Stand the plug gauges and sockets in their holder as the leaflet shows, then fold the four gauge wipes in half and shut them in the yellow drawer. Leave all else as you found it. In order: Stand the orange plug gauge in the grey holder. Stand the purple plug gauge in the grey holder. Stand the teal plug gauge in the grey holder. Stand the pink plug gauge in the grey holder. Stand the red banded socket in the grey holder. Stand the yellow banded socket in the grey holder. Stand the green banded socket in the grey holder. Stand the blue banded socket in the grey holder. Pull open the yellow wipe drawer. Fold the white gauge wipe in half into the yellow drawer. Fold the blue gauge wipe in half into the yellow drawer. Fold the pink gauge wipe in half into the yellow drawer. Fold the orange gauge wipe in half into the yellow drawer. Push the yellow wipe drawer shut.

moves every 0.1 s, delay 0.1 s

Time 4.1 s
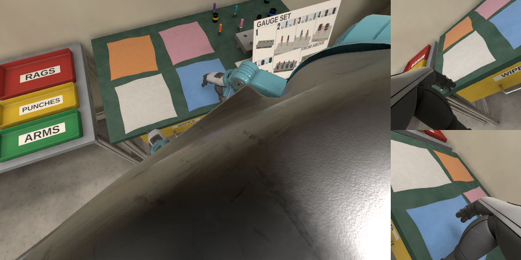C569 R519654354500600500436500576096t515488623i521606624m504606625e590590292 L469653294500600500564500423096t515512623i521394624m504394625e452606209 E460568

hold
E492490
E472465
E448435
E431415
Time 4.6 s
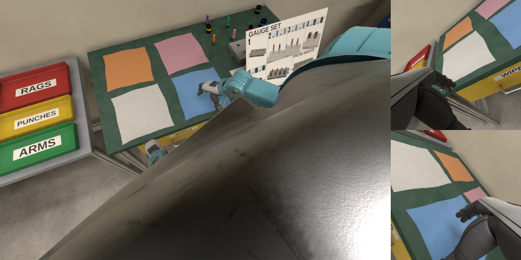C562 R507656353500600500429500570096t515488623i521606624m504606625e584592298 L464655288500600500571500430096t515512623i521394624m504394625e455608202 E455562

E431414
E448436
hold
hold
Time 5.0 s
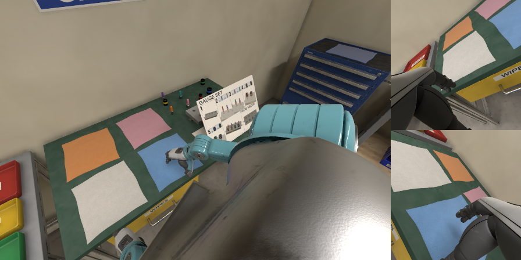C544 R478662347500600500414500550096t515488623i521606624m504606625e566598312 L451661273500600500586500450096t515512623i521394624m504394625e464614187 E441544

hold
hold
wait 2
R498498499 L498499499
R489486494502499503500 L486495493501500501500
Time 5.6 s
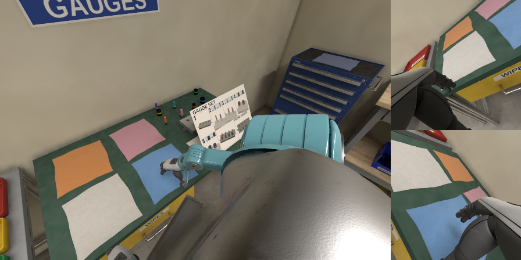C543 R476662346500600500413500549096t515488623i521606624m504606625e565598313 L450662272500600500587500451096t515512623i521394624m504394625e464615186 E440543

R479474489503499506500 L472491486501500502500
R474467486504498508500 L464489482501500502500
R472466486504498508500 L463488482501500502500
R473466486504498508500 L464488483501500503500
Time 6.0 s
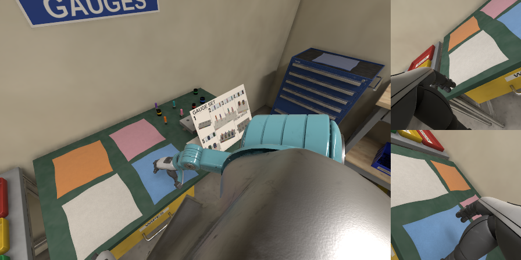C543 R467651342492600504412491547096t515488623i521606624m504606625e562601311 L439658267498600502587503451096t515512623i521394624m504394625e458615179 E440543

R473467486504498508500 L465488483501500503500e478496481
R473467486504498507500 L465488483501500503500e478495481
R474467486504498507500 L464488482501500502500e479494481
R480467486504498507500 L464488482501499502500e481493482
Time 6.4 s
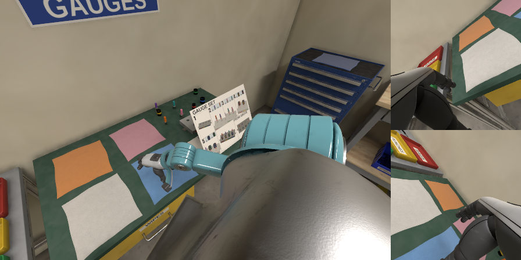C543 R455637336481598510413478544096t515488623i521606624m504606625e556604309 L424653259494600503587507451096t515512623i521394624m504394625e449613171 E440543

R486468486503498507500 L466488481502499502500
R489468486503499507500 L473489474501499502500
R490467485503499507500 L480491465501499502500
R490467485503498506500 L485492460501498502500
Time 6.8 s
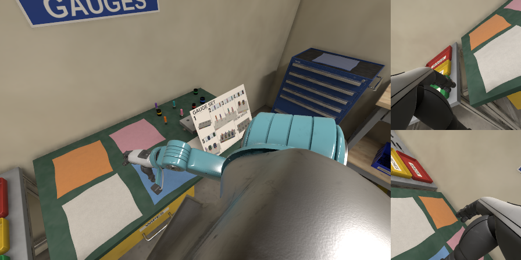C543 R449623330471595514415468541096t515488623i521606624m504606625e553607307 L411648249491599505587510452096t515512623i521394624m504394625e444609160 E440543

R489468485503498506500 L486492459501498502500e494485459
R489468486502498506500 L485492459500498502500e493482460
R490470487502498506500 L485492459501498502500e495479460
R494481491 L485492460501498502500e496476461
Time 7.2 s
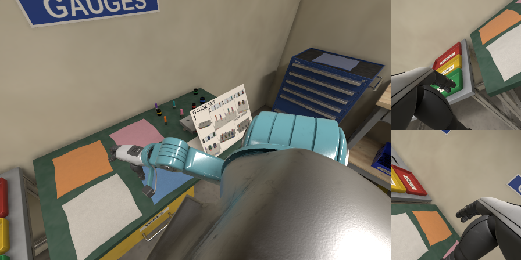C543 R444609324462591517417459537096t515488623i521606624m504606625e547609307 L405644232488599506588513454096t515512623i521394624m504394625e442602143 E440543

L486492460501498502500e496473462
L485492459500497502500e496470463
L485492459
L485491460501498502500
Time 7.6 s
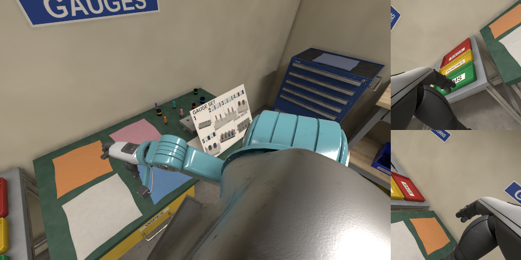C543 R443606323460590517417457536096t515488623i521606624m504606625e546609307 L399641215485599507589516458096t515512623i521394624m504394625e440589127 E440543

L485492460501498502500
L485492459501498502500
L486492462501498502500
L491495476
